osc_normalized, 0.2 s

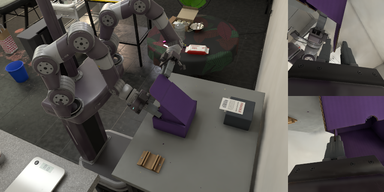R 442 -54 108, 89 -1 -46, 2 100 2, 2. L 418 90 205, 12 -99 -11, 66 0 75, 28. Base. Camera 726 -637 868, -36 61 -70, 90 42 -10

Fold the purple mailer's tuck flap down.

[0.000, 0.000, 0.000, 0.000, 0.000, 0.000, 0.89, 0.008, -0.036, -0.003, 0.000, 0.000, 0.000, 0.46, 0.000, 0.000, 0.000]
